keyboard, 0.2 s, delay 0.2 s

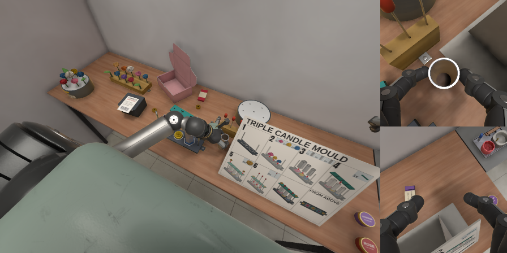R 594 400 228, 52 81 27, 52 -6 -85, 52, tips 0 -36 145, 23 103 129, 0 34 146, -23 103 129. L 164 654 371, 63 74 22, 27 5 -96, 36, tips 0 28 145, 23 -102 129, 0 -26 147, -23 -102 129. Base. Head 29 56. Camera 1533, 0 83 56, 100 0 0

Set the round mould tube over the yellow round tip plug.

L> x17 thumb 0 -1 0 index 0 3 3 middle 0 2 0 ring 0 3 3
